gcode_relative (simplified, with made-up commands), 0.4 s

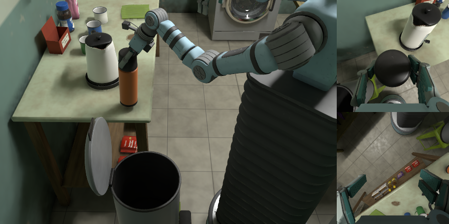R 553 -212 1126, 0 0 -100, 0 100 0, 120. L 620 232 1062, 52 18 -83, 34 -94 1, 73. Camera -180 892 1779, 47 -53 -70, -74 -67 0

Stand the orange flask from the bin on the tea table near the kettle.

T2 G91 G1 X10.1 Y-8.0 Z-15.2 A0.2 B2.9 C-1.8 S56.3
